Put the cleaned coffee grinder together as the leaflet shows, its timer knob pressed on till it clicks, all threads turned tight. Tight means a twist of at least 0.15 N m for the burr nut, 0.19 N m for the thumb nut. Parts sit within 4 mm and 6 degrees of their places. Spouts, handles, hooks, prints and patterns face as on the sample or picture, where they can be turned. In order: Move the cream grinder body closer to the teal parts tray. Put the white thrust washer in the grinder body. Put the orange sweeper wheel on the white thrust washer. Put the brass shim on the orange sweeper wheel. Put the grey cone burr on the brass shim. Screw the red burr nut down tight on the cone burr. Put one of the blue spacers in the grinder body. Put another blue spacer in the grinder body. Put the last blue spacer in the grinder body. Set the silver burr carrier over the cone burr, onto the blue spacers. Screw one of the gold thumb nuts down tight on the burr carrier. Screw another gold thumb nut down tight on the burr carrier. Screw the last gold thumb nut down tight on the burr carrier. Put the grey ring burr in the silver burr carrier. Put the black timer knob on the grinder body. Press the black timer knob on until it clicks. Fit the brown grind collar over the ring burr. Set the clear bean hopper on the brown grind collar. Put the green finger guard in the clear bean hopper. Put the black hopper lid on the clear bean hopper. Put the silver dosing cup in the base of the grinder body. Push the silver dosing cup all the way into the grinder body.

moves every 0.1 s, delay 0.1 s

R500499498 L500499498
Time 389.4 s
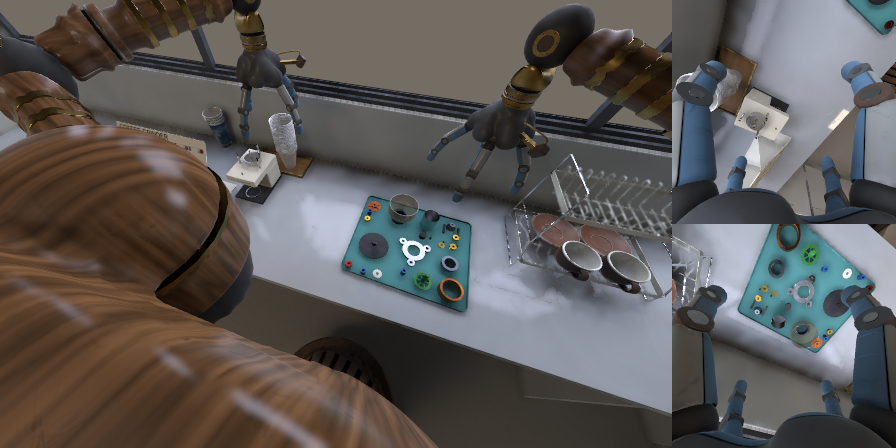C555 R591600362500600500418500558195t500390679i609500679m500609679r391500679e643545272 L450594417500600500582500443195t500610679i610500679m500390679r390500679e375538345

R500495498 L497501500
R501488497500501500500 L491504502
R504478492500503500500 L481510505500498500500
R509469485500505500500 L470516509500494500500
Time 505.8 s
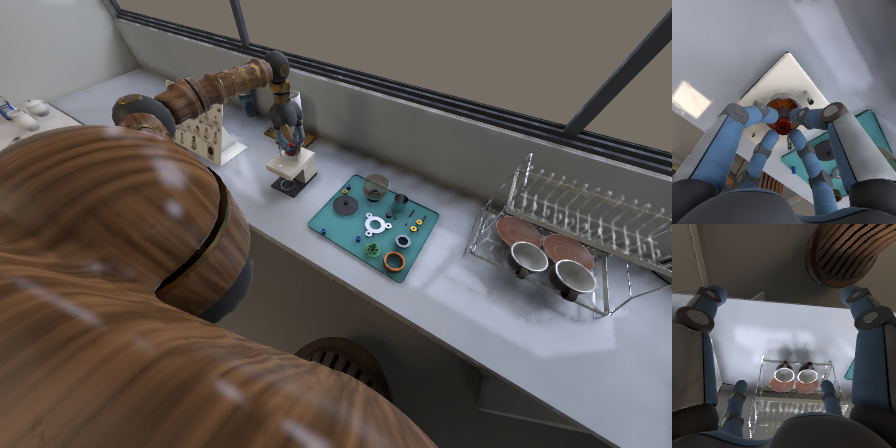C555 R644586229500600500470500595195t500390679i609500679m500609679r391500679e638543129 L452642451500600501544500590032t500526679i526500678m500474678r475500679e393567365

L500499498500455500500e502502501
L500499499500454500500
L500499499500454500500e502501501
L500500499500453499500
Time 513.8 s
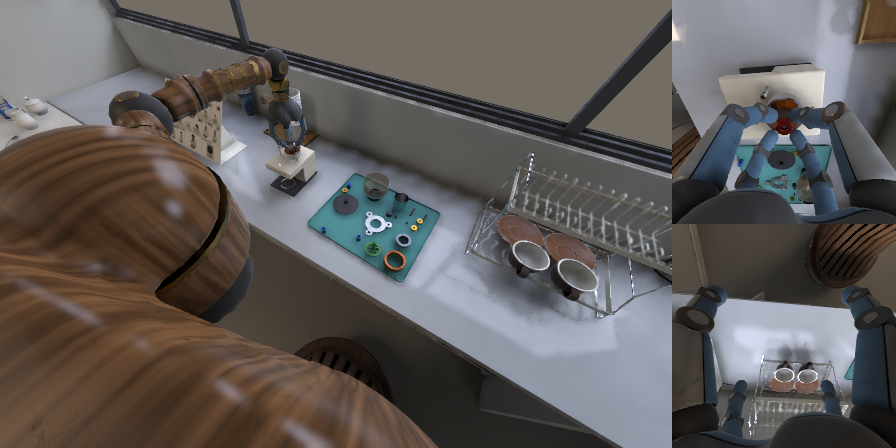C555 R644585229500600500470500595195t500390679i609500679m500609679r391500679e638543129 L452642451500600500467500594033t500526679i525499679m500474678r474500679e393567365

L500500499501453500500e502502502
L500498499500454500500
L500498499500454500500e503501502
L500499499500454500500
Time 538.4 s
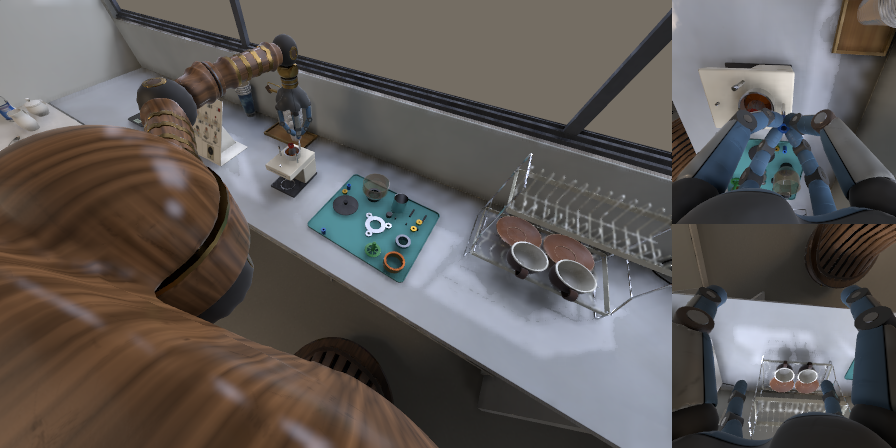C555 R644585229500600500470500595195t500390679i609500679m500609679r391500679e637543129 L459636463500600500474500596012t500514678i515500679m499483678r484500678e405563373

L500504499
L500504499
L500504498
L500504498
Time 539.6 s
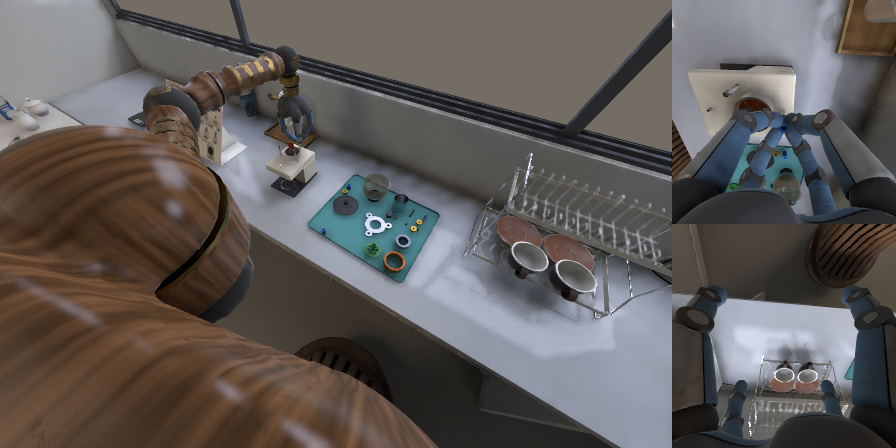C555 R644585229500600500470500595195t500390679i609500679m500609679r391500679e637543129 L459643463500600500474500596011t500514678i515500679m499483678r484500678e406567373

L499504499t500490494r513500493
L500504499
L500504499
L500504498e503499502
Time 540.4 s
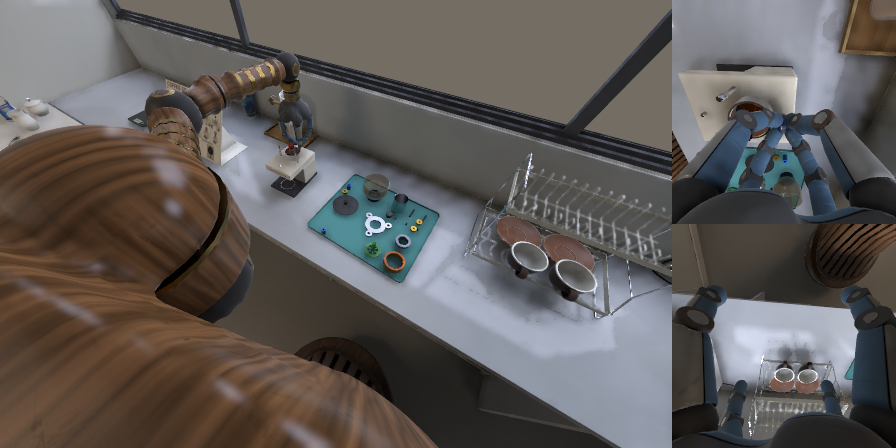C555 R644585229500600500470500595195t500390679i609500679m500609679r391500679e637543129 L459647463500600500474500596011t500514678i515500679m500483678r484500678e406569373

hold
hold
hold
Lt500495497i493500496m500507497r507500496
Lt500499500i499500500m500501500r501500500
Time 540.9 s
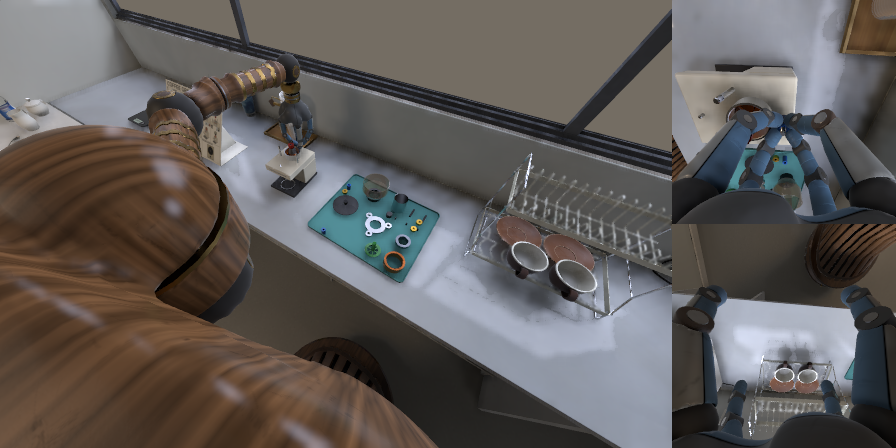C555 R644585229500600500470500595195t500390679i609500679m500609679r391500679e638543129 L459648463500600500474500596012t500514678i516500679m500483679r484499678e406569373

Lt500501500i501500500m500499500r499500500
Lt500501500i501500500m500499500r498500500
Lt500502499i501500499m500498499
Lm500499499
hold
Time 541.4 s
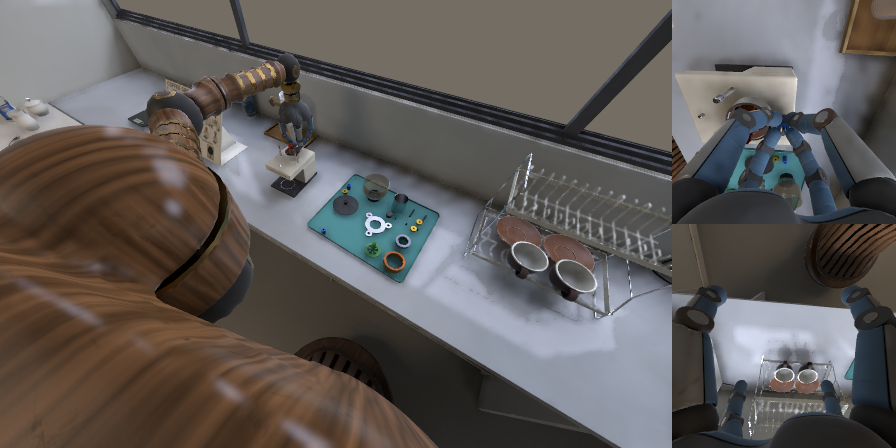C555 R644585229500600500470500595195t500390679i609500679m500609679r391500679e637543129 L459648463500600500474500596017t500517678i518500679m500480679r482499678e406569373

hold
L499496499m500501500
L499491499
L500483498t500502500i502500500m500500501r499500500
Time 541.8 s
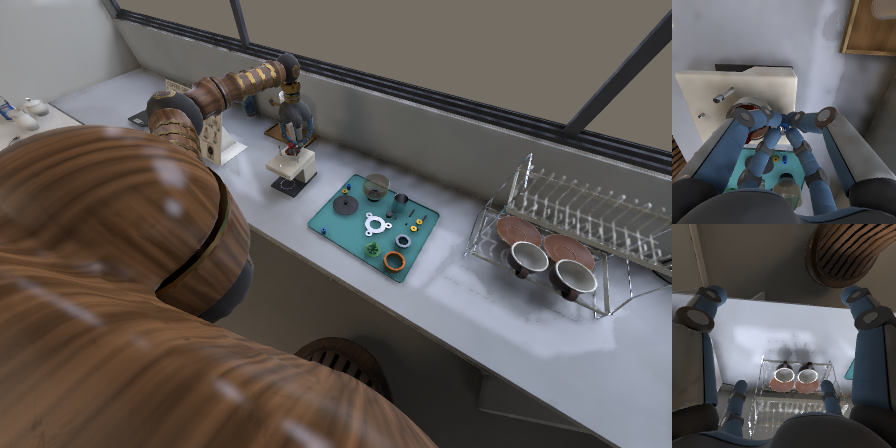C555 R644585229500600500470500595195t500390679i609500679m500609679r391500679e637543129 L459647463500600500474500596017t500517678i518500678m500480678r482499678e406568373

L501476498
L509474494t500502501m500499500r498501500
L522478486t500502501e504486503
L534490480500501500500
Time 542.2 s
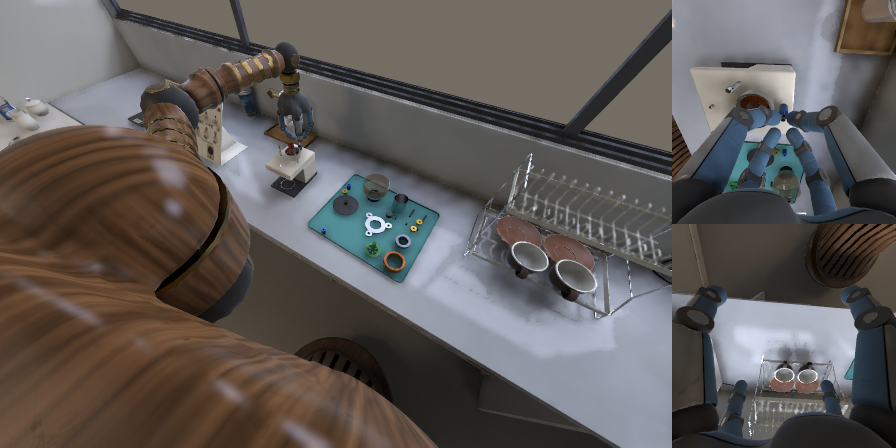C555 R644585229500600500470500595195t500390679i609500679m500609679r391500679e638543129 L462637461500600500474500596020t500520678i520500678m500480679r480500678e406563373

L539507478500502500500
L541519476499502500500
L541523476499502500500e513512505
L541522477500502499500e515511506
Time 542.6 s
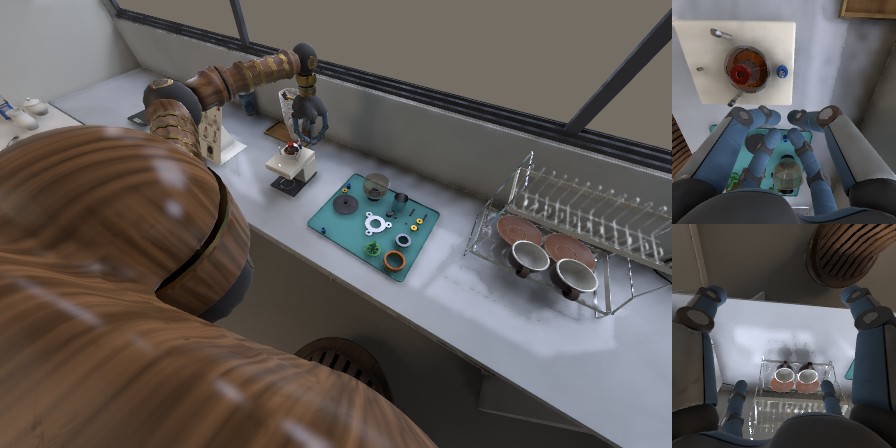C555 R644584229500600500470500595195t500390679i609500679m500609679r391500679e637542129 L480640451499600500476500597021t500521679i520500679m500480679r480500678e410565375

L540522476500502499500e517512507
L541522476500503500500
L540522476
L539523477500502499500
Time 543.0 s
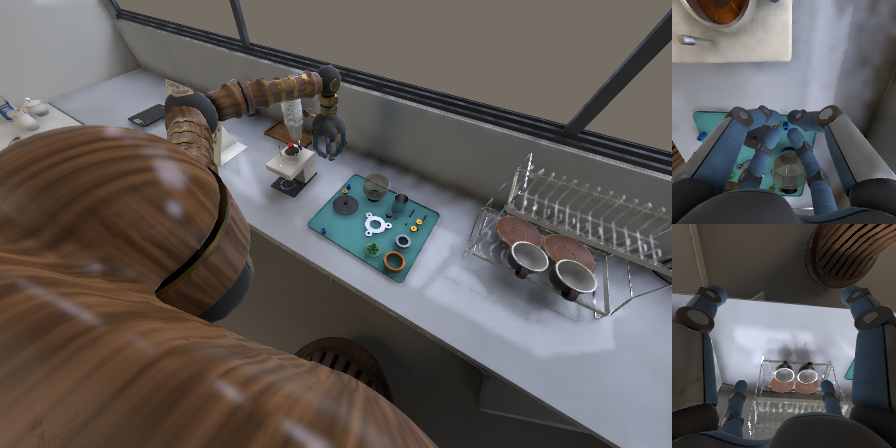C555 R643585229500600500470500595195t500390679i609500679m500609679r391500679e637543129 L498652441499600500480499598021t500521679i520500679m500480679r480500678e417572378

L537527478500502499500e523517506
L529530483e521514505
L519530488500501500500
L509525494
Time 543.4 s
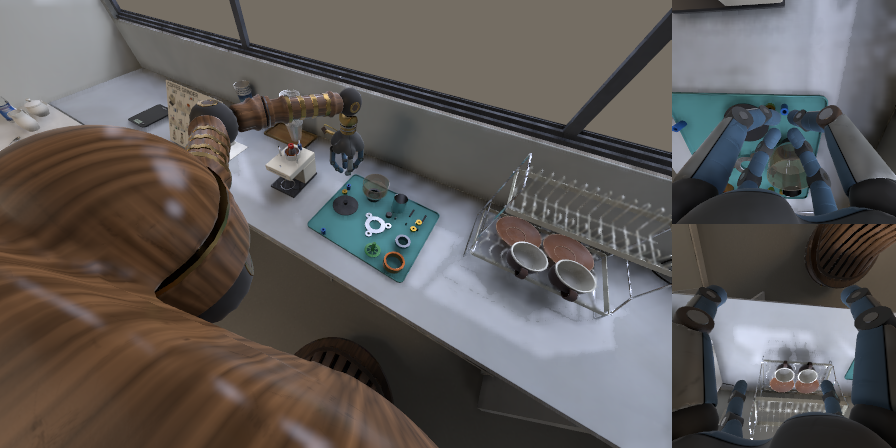C555 R643585229500600500470500595195t500390679i609500679m500609679r391500679e637543129 L513665433499600500481500598021t500521679i520500679m500480679r480500678e425579379

L502515497
L499507499500500499500
L498502500
hold
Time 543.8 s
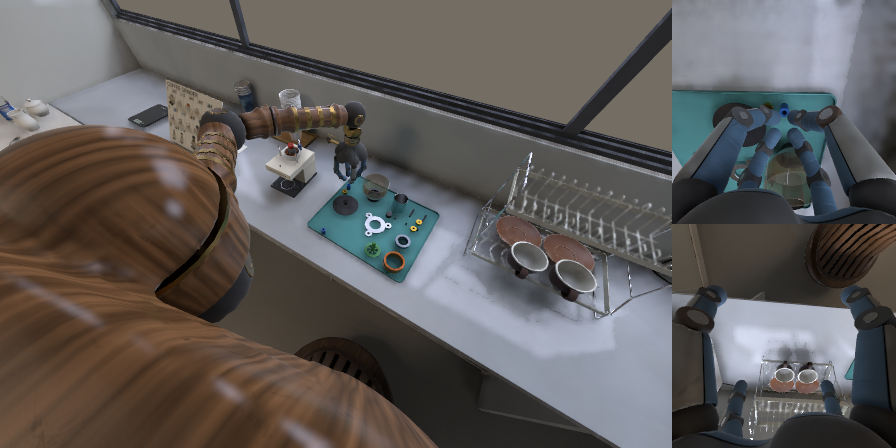C555 R643585229500600500470500595195t500390679i609500679m500609679r391500679e637543129 L514671432500600500482500598021t500521679i520500679m500480679r480500678e426582379

hold
hold
L499504499
L499510499
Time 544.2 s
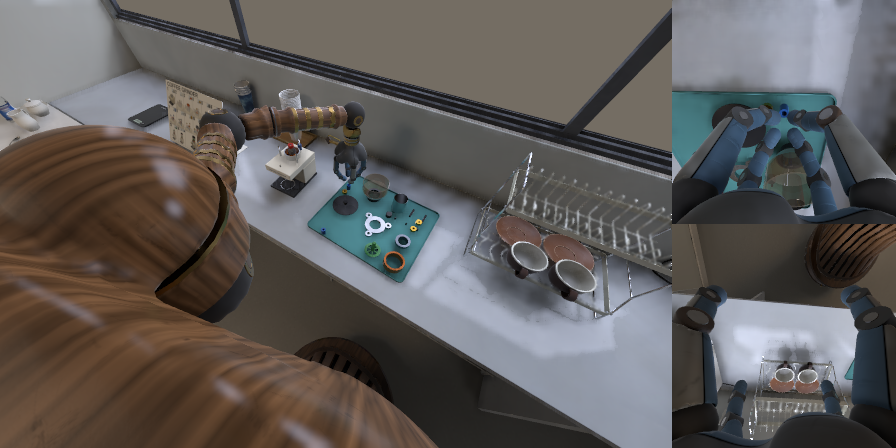C555 R643585229500600500470500595195t500390679i609500679m500609679r391500679e637543129 L514672432500600500482500598021t500521679i520500679m500480679r480500678e426583379

L500516500
L500519500
L499516499e506508500
L499510499e503502500
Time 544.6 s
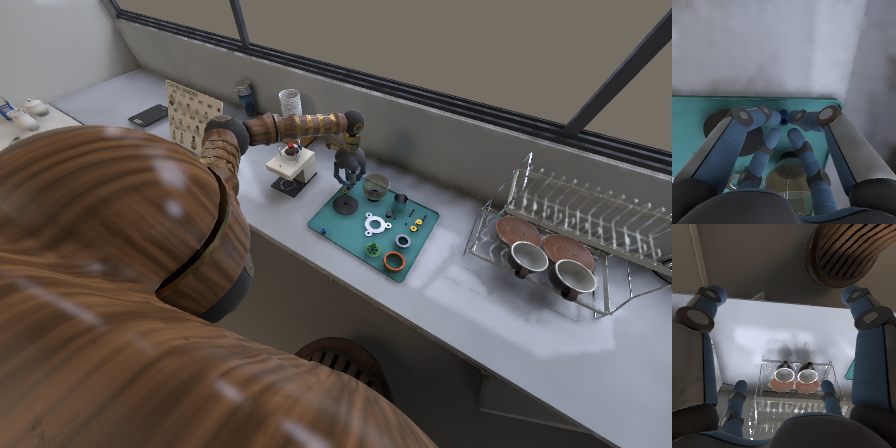C555 R643585229500600500470500595195t500390679i609500679m500609679r391500679e637543129 L514679432500600500482500598021t500521679i520500679m500480679r480500678e427587378

L499507499
L499506499
hold
hold
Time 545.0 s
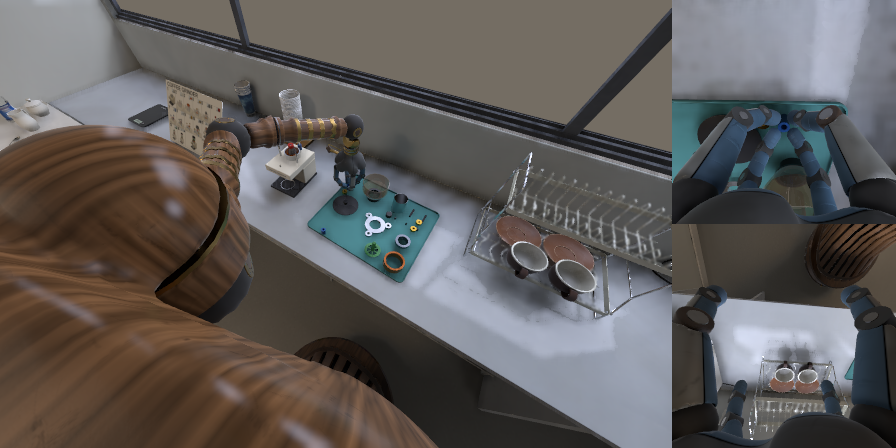C555 R643585229500600500470500595195t500390679i609500679m500609679r391500679e637543129 L514682432500600500482500598021t500521679i520500679m500480679r480500678e428588378

Lt500497500i498500500m500502500r502500500
Lt500495500i496500500m500504500r504500500
Lt500495500i496500500m500504500r504500500
Lt500495500i495500500m500505500r505500500
Lt500498499i497500499m500503499r503500499
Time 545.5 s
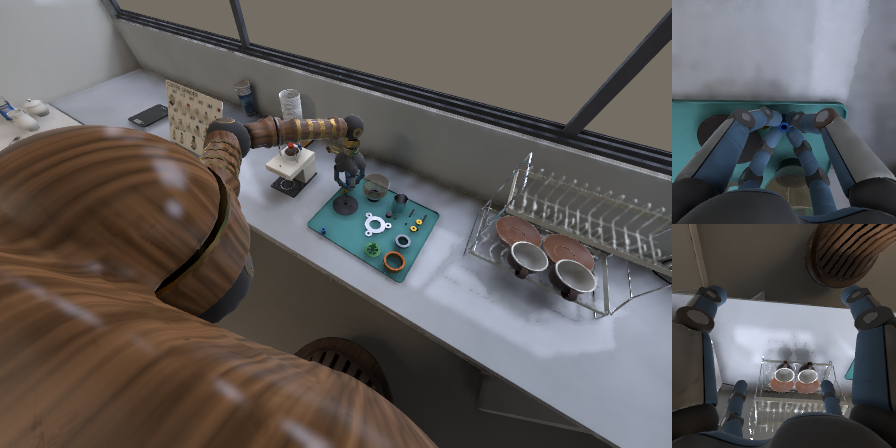C555 R643585229500600500470500595195t500390679i609500679m500609679r391500679e637543129 L514682432500600500482500598015t500517680i517500679m500482679r482500679e428588378

Lt500494496i492500495m500509495r508500495
Lt500491494i487500492m500514491r513500492
Lt500490494i486500491m500515491r514500491
hold
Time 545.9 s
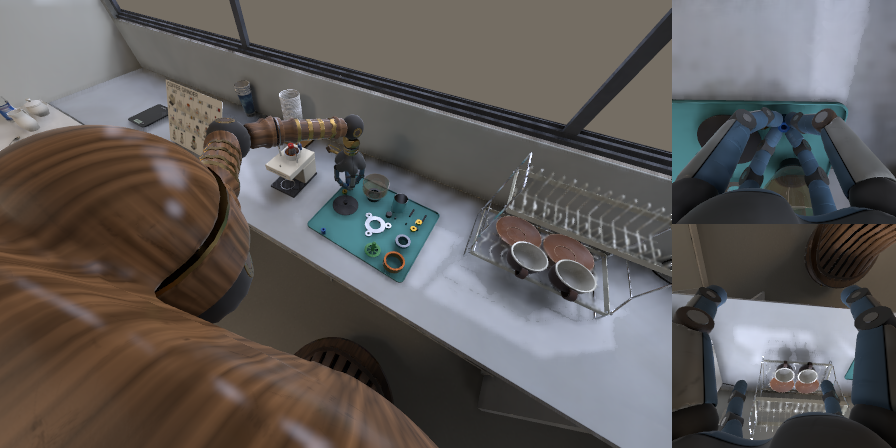C555 R643585229500600500470500595195t500390679i609500679m500609679r391500679e637543129 L514682432500600500482500598012t500515678i516501678m501484678r484500678e428588378

Lm499513492r512501493
Li487498493
L499497499m498513493
L499493499
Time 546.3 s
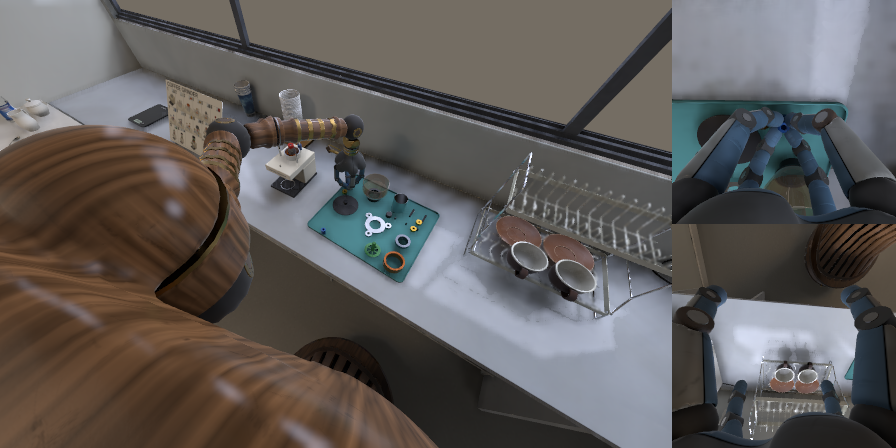C555 R643585229500600500470500595195t500390679i609500679m500609679r391500679e637543129 L514682432500600500482500598012t500515678i516501678m501484678r484499677e428588378

L499489500
L499487500
L500486499
L500487499
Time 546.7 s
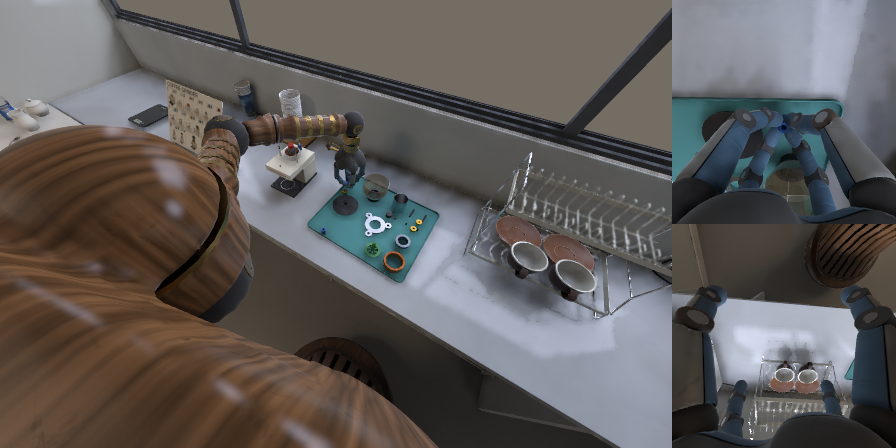C555 R643585229500600500470500595195t500390679i609500679m500609679r391500679e637543129 L514677432500600500482500598012t500515678i516500678m501483678r484499677e427585379

L499492500i486498492m497514492r511503494
hold
L499499499
hold
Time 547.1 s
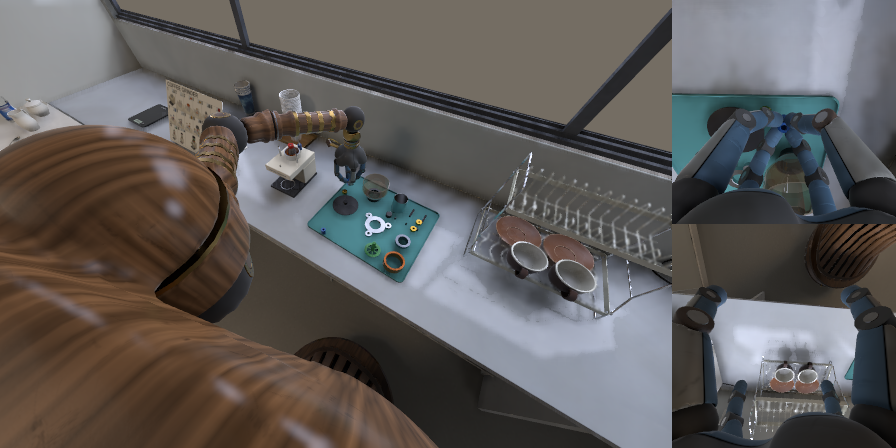C555 R643585229500600500470500595195t500390679i609500679m500609679r391500679e637543129 L514675432500600500482500598012t500515678i516500678m500484678r484500678e427584379

L499498499
L499493499
L498485500
L495472501500497500500e495485501
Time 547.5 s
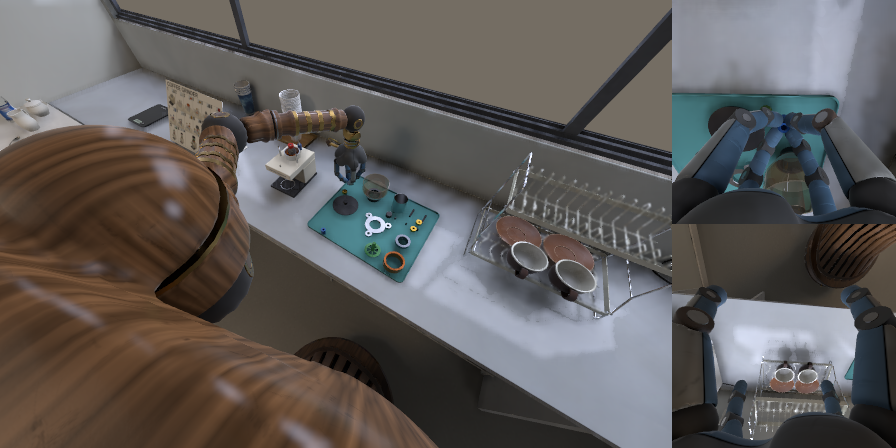C555 R643585229500600500470500595195t500390679i609500679m500609679r391500679e637543129 L514673432500600500482500598012t500515678i516500678m500484678r484500678e426583379

L490462501500494500500e491478501
L482457504500492500500e486476499
L475457505499491500500
L467461508499491500500
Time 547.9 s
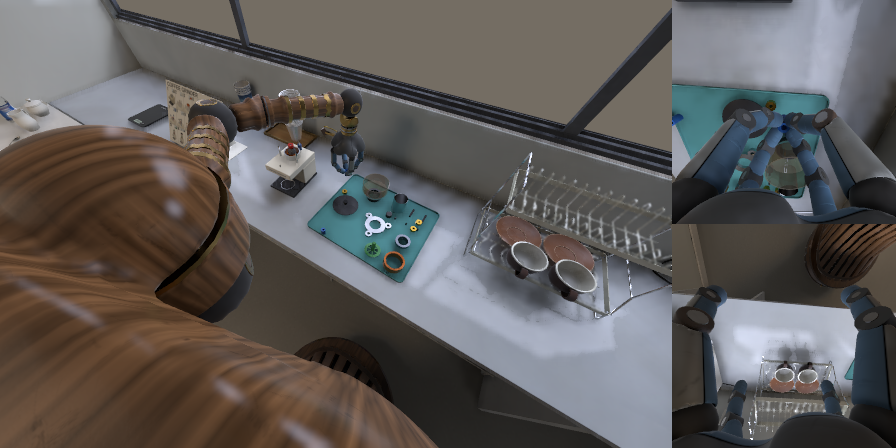C555 R643585229500600500470500595195t500390679i609500679m500609679r391500679e637543129 L509656434500600501472499596012t500515678i516500678m500484678r484500678e419573378

L462467509500491500500
L458474510499491500500e475486490
L455478511499490500500e478486491
L453481511500490500500i487497493e478490490
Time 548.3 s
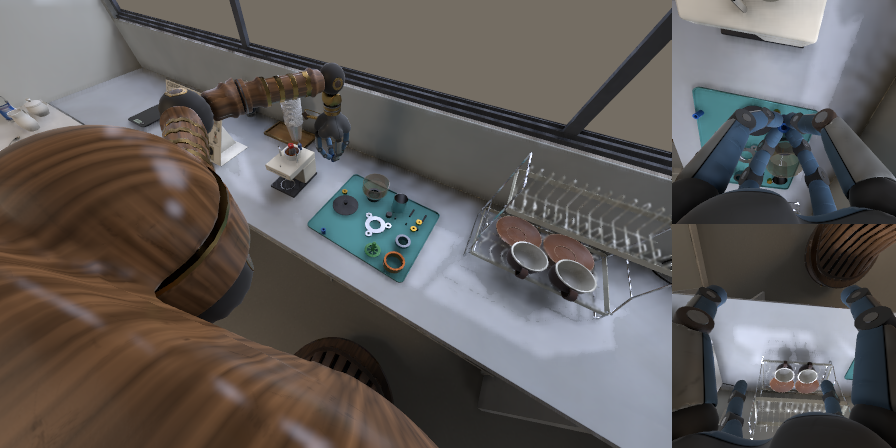C555 R643585229500600500470500595195t500390679i609500679m500609679r391500679e637543129 L492642438500600500459500591012t500515678i516500678m500484678r484500678e407566374

L452482512500491500500e476491487
L452484511500491500500e481492490
L453484511500491501500e483492490
L452485511500491501500e483492490
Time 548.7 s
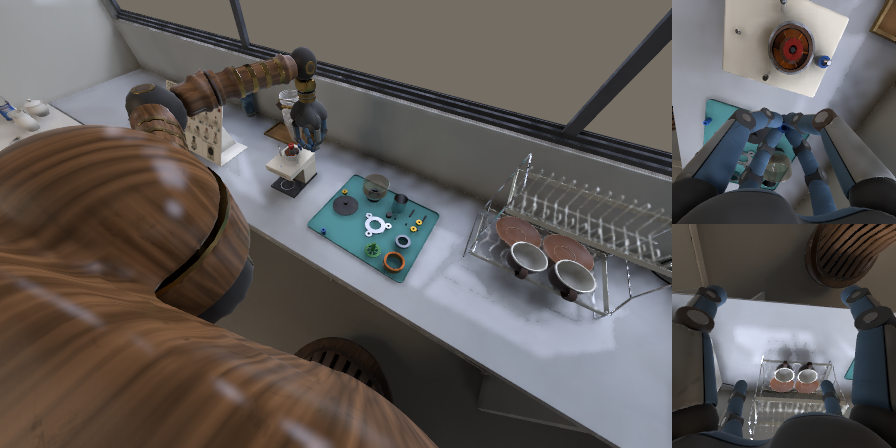C555 R644586229500600500470500595195t500390679i609500679m500609679r391500679e638543129 L471635443500600500446500584012t500515678i516500678m500484678r484500678e397563368

L452486511500491500500e484494490
L452489511500491500500e485495489
L453493511500491500500e487496490
L461502509e491501493
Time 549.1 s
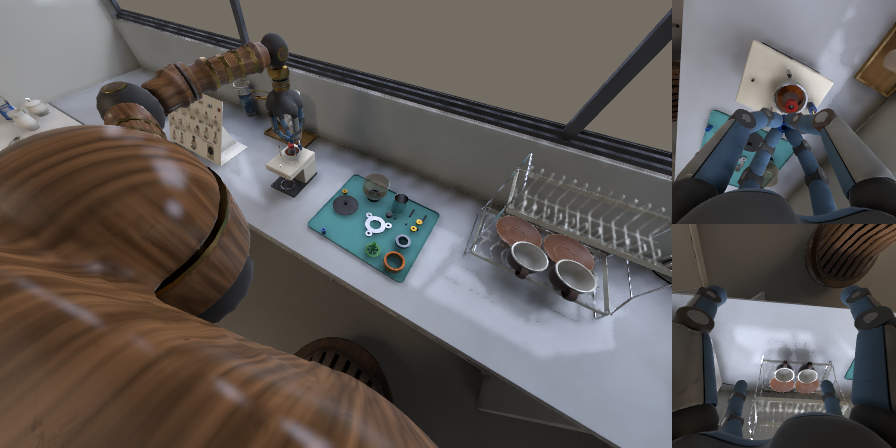C555 R644585229500600500470500595195t500390679i609500679m500609679r391500679e638543129 L450629449500600500435500576012t500515678i516500678m500484678r484500678e389560362

L472509506500498501500
L486511503
L496509500
L500504499
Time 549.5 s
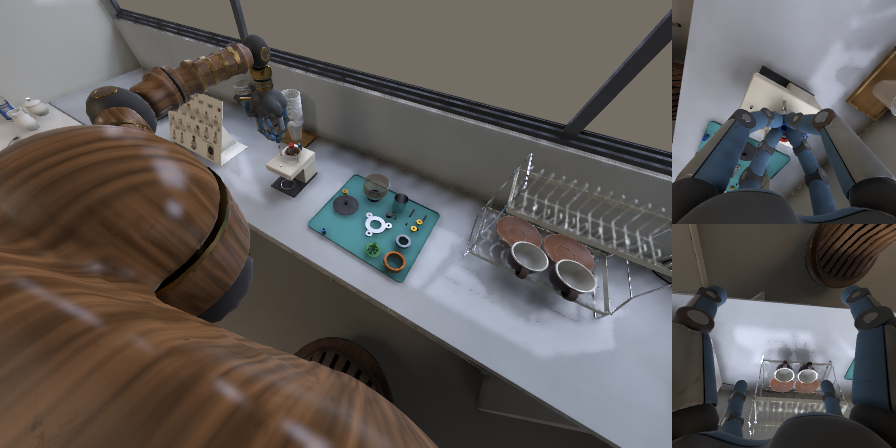C555 R644585230500600500470500595195t500390679i609500679m500609679r391500679e638543129 L439633452500600499432501573012t500515678i516500678m500484678r484500678e388563361

hold
L500498498501500500500
hold
hold
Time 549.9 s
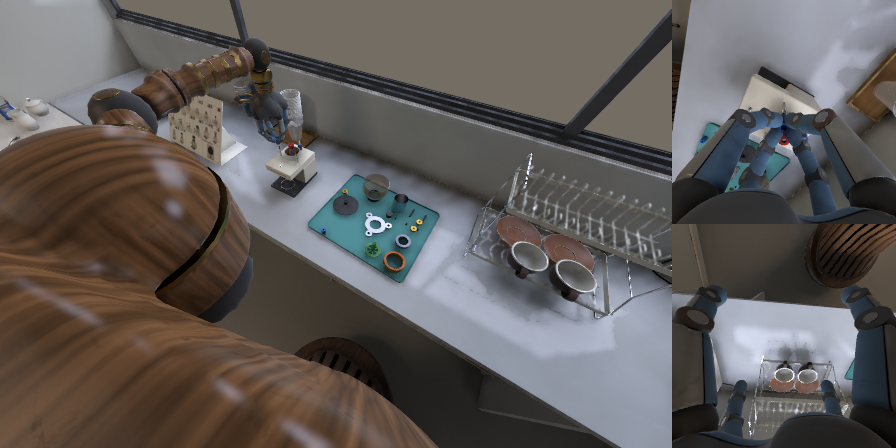C555 R644585229500600500470500595195t500390679i609500679m500609679r391500679e638543129 L439634451500600500432500573012t500515678i516500678m500484678r484500678e387563361

hold
L500501499
L499504499
L499505499
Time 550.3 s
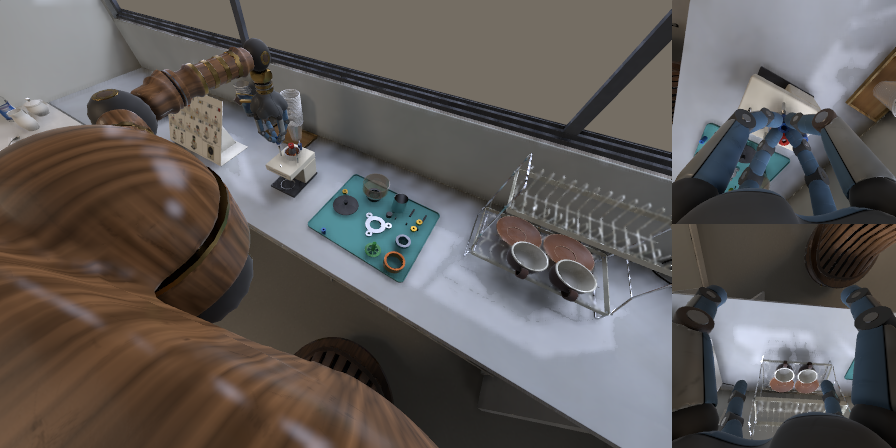C555 R644585229500600500470500595195t500390679i609500679m500609679r391500679e638543129 L439635452500600500432500573012t500515678i516500678m500484678r484500678e387563361

L499504498
L500504498
L500505499
L500505499
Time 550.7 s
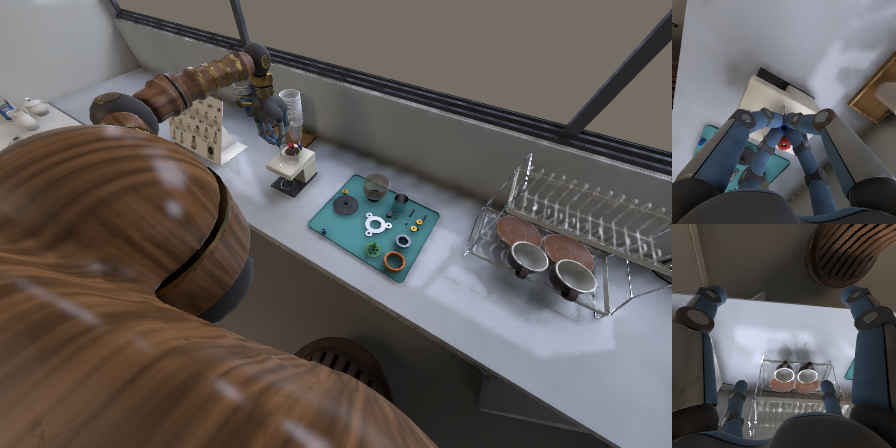C555 R644585229500600500470500595195t500390679i609500679m500609679r391500679e638543129 L439638452500600500432500573012t500515678i516500678m500484678r484500678e387565361

L500504498
L500504498
L500504499
L500504499
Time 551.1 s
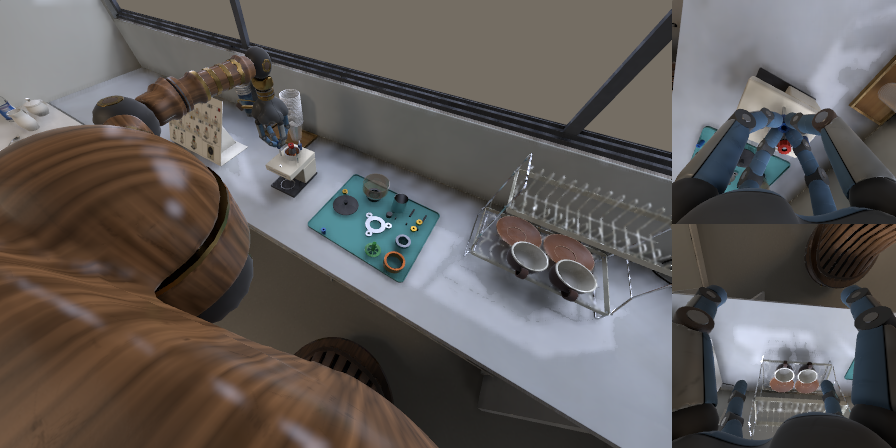C555 R644585229500600500470500595195t500390679i609500679m500609679r391500679e638543129 L439640451500600500432500573012t500515678i516500678m500484678r484500678e387566361

L500504499
L500505499
L500505499
L500504499
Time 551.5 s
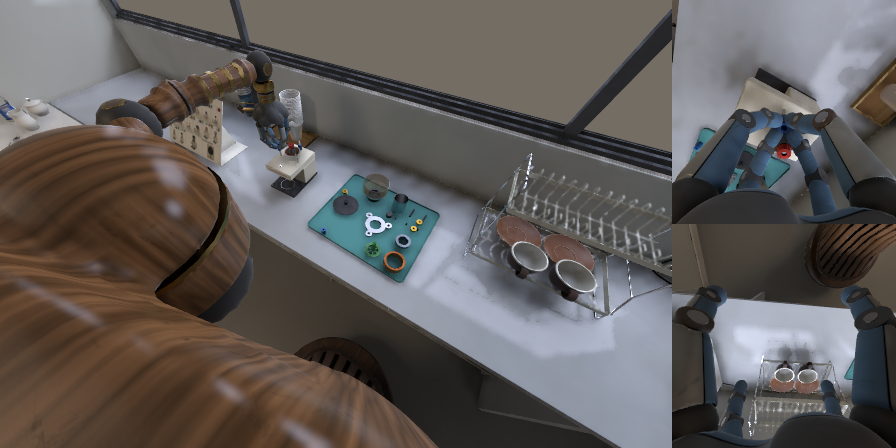C555 R644585229500600500470500595195t500390679i609500679m500609679r391500679e638543129 L439643452500600500432500573012t500515678i516500678m500484678r484500678e387568361

L500504499e503499503
L500505498
L499504498
L499504499
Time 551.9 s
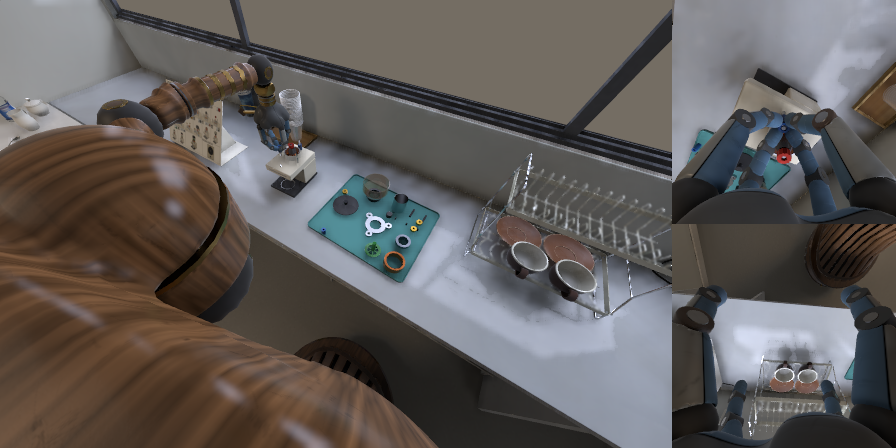C555 R644585229500600500470500595195t500390679i609500679m500609679r391500679e638543129 L439645451500600500432500573012t500515678i516500678m500484678r484500678e387568361

L500505499
L500505499
L500504499i487499492
hold
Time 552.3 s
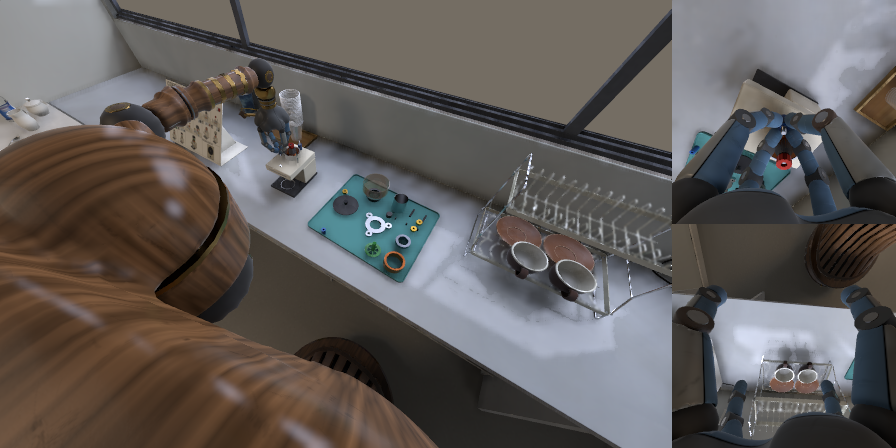C555 R644585229500600500470500595195t500390679i609500679m500609679r391500679e638543129 L439648452500600500432500573012t500515678i516500678m500484678r484500678e388570361

hold
hold
hold
Lt501493496i490499495m499511495r509502496
Lt500498499i497500499m500504499r503501499
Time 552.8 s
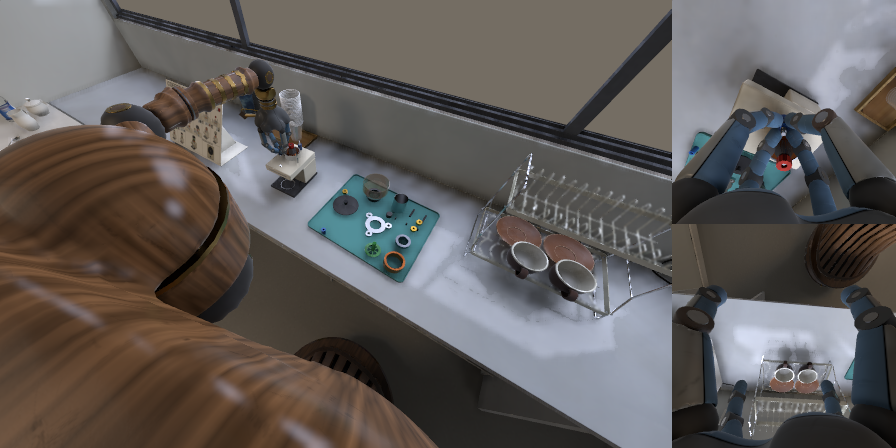C555 R644585229500600500470500595195t500390679i609500679m500609679r391500679e638543129 L439648452500600500432500573012t500515678i516500678m500483678r484500678e388570361

Lt500501500i501500500m500499500r500500499
Lm500499499r499500499
Lt500501499i501500499m500498499r498500499
hold
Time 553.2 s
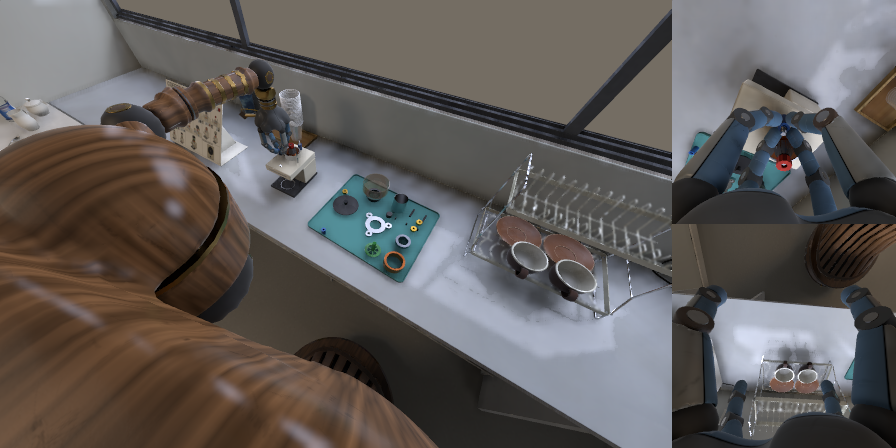C555 R644585229500600500470500595195t500390679i609500679m500609679r391500679e638543129 L439648452500600500432500573016t500517678i518500678m500481678r482500678e388570361

L500498498t500501500i501500500
L500493498
L500487499t500502500
L500478498i501500501r500500501
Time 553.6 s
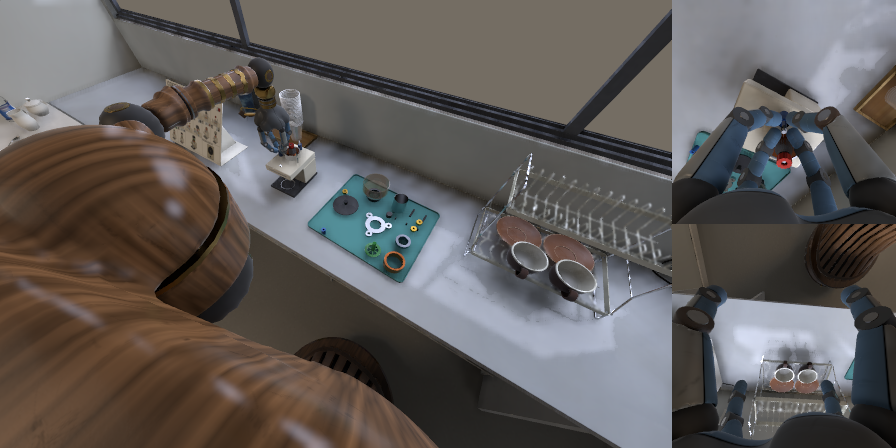C555 R644585229500600500470500595195t500390679i609500679m500609679r391500679e638543129 L439645452500600500432500573018t500518678i518500678m500481678r481500677e387569361

L502472494t500502501m500500501r499500501e498485499
L510473481t500501501i501500501m500499501e494485496
L519480467i501500500e489489491
L524496458e489498491
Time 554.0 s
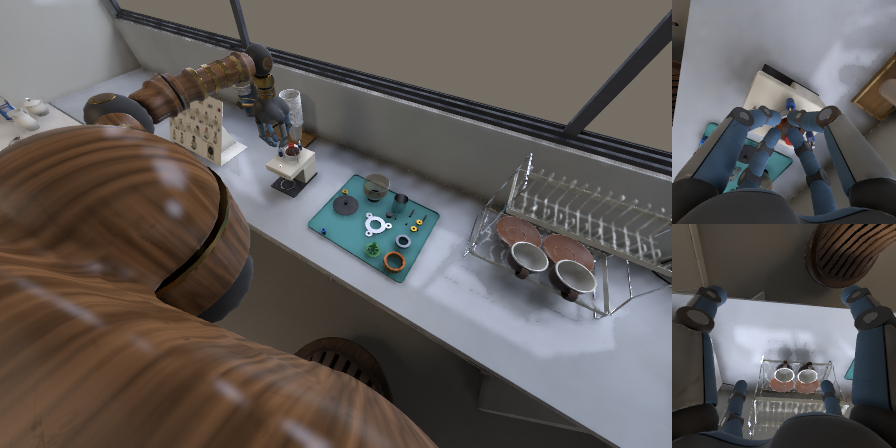C555 R644586229500600500470500595195t500390679i609500679m500609679r391500679e638543129 L444635444500600501432499573020t500520679i519500679m500480679r480500678e384563358

L526510455499501500500e490506491
L526516455e491512491
L526516455e493510493
L526518454499501499500e496511495
